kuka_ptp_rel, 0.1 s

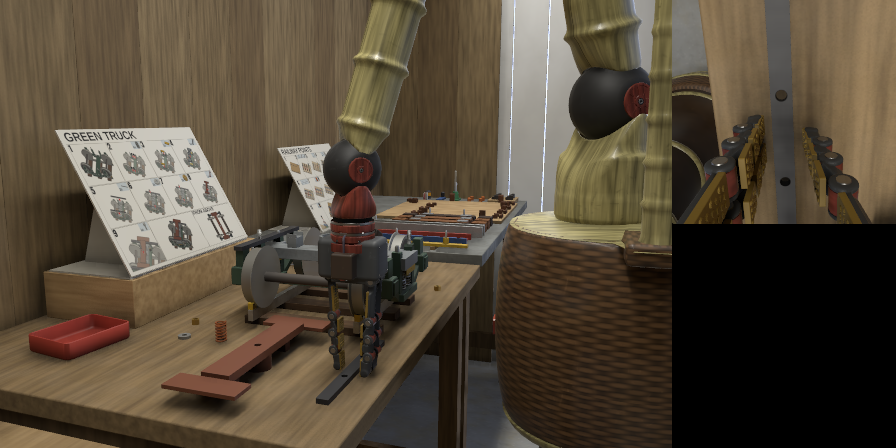R joints -38 13 47 103 0 17 -52, 372 263 21, 0 0 -100, 100 0 0, 32. Torso joints 259. Base. Camera 62 1103 364, 37 -92 -16, -93 -37 -1

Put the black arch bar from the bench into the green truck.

PTP_REL {A1 -0.02, A2 0.06, A3 0.00, A4 -0.04, A5 0.04, A6 0.04, A7 -0.02}
GRIP(9.4)
